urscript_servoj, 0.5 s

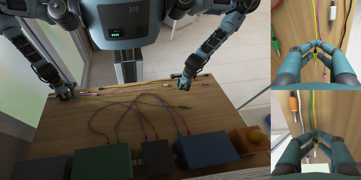R joints 53 111 -111 137 51 -46 44, 170 -389 52, -2 -1 -100, 100 -7 -2, 0, tips 19 -3 131, 19 7 132, -19 12 131, -19 -11 130. L joints 50 91 -101 139 54 -63 50, 203 304 52, -11 1 -99, -98 13 11, 0, tips 19 5 131, 19 -5 132, -19 -13 130, -19 10 130. Torso joints 795. Base. Camera 635 -18 674, -59 5 -81, 13 99 -4
servoj([0.9243, 1.9430, -1.9297, 2.3990, 0.8967, -0.8052, 0.7664]) # right
rq_move(255) # right
set_thumb([0.019, -0.003, 0.131]) # right
set_index([0.019, 0.007, 0.132]) # right
set_middle([-0.019, 0.012, 0.131]) # right
set_ring([-0.019, -0.011, 0.130]) # right
servoj([0.8751, 1.5830, -1.7573, 2.4261, 0.9376, -1.0968, 0.8696]) # left
rq_move(255) # left
set_thumb([0.019, 0.005, 0.131]) # left
set_index([0.019, -0.005, 0.132]) # left
set_middle([-0.019, -0.013, 0.130]) # left
set_ring([-0.019, 0.010, 0.130]) # left
set_torso([0.795])
set_base([0.000, 0.000, 0.0000])

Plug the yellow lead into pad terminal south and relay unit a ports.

servoj([0.9609, 1.9676, -1.7420, 2.4303, 1.2527, -1.1336, 0.5290]) # right
set_thumb([0.019, 0.025, 0.111]) # right
set_index([0.019, -0.034, 0.100]) # right
set_middle([-0.019, -0.026, 0.104]) # right
set_ring([-0.019, 0.026, 0.104]) # right
servoj([0.9194, 1.5924, -1.6824, 2.4282, 1.3483, -1.3755, 0.7876]) # left
set_thumb([0.019, -0.023, 0.112]) # left
set_index([0.019, 0.037, 0.098]) # left
set_middle([-0.019, 0.024, 0.105]) # left
set_ring([-0.019, -0.026, 0.103]) # left
set_base([0.000, 0.000, -0.0002])
